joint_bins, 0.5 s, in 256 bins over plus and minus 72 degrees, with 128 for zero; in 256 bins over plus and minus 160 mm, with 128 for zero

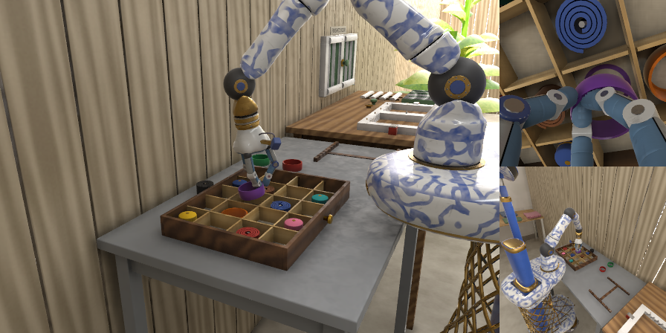R joints 9 42 17 102 -19 49 -4, 488 20 79, -17 -7 -98, 90 39 -18, 1, tips 0 -13 146, 6 3 146, -4 2 147. Torso joints 569. Base. Camera 278 988 458, 22 -92 -32, -97 -23 -2

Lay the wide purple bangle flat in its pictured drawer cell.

126 136 125 127 126 120 130 0 128 128 128 128 128 128 128 128 128 128 128 128 128
